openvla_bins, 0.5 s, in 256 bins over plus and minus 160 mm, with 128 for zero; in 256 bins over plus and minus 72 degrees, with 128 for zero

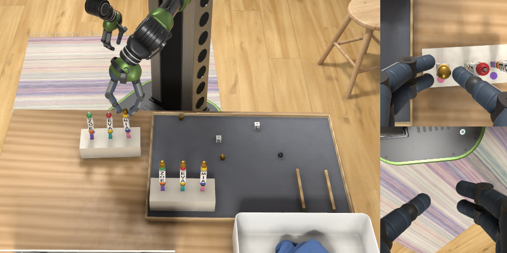R -320 -351 2322, -3 68 73, -62 56 -55, 27, tips 0 -23 145, 12 22 147, -12 22 147. L -186 -51 1575, -5 92 38, -100 -7 4, 19, tips 0 18 146, 12 -18 146, -12 -17 147. Base. Camera 2102, 2 -68 -73

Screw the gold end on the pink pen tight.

128 128 128 128 128 128 55 128 128 128 128 128 128 128 128 128 128 129 128 128 123 122 38 128 128 128 128 128 128 128 128 128 128 128 128
